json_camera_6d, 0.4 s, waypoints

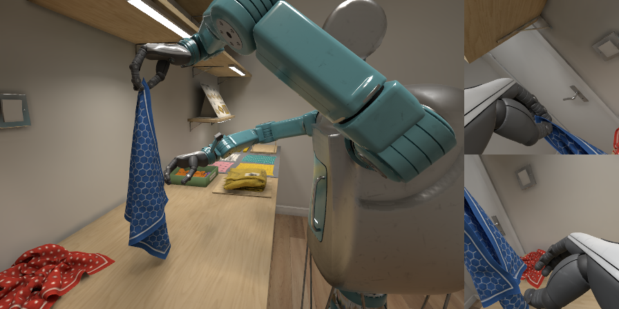R -171 77 709, -19 65 -74, -98 -9 17, 33, tips 15 23 124, 21 71 125, 4 71 125. L -210 -157 537, -36 93 -12, 64 34 69, 0, tips 15 -42 123, 21 -55 125, 4 -52 124. Base. Camera 1220, 1 -98 -22
{"right": {"position": [-0.171, 0.077, 0.709], "rotation": [-0.042, -0.753, -0.656, -0.981, -0.092, 0.169], "gripper": 0.033, "thumb": [0.015, 0.023, 0.124], "index": [0.021, 0.071, 0.125], "middle": [0.004, 0.071, 0.125]}, "left": {"position": [-0.210, -0.157, 0.537], "rotation": [-0.681, -0.170, 0.712, 0.639, 0.338, 0.691], "gripper": 0.000, "thumb": [0.015, -0.042, 0.123], "index": [0.021, -0.055, 0.125], "middle": [0.004, -0.052, 0.124]}, "base": [0.000, 0.000, 0.000]}

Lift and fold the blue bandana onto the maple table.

{"right": {"position": [-0.192, 0.082, 0.702], "rotation": [0.078, -0.757, -0.649, -0.997, -0.043, -0.070], "gripper": 0.034, "thumb": [0.016, 0.022, 0.124], "index": [0.021, 0.071, 0.125], "middle": [0.004, 0.071, 0.125]}, "left": {"position": [-0.211, -0.157, 0.537], "rotation": [-0.681, -0.170, 0.712, 0.639, 0.338, 0.691], "gripper": 0.001, "thumb": [0.016, -0.050, 0.120], "index": [0.021, -0.049, 0.123], "middle": [0.004, -0.051, 0.124]}, "base": [0.000, 0.000, 0.000]}
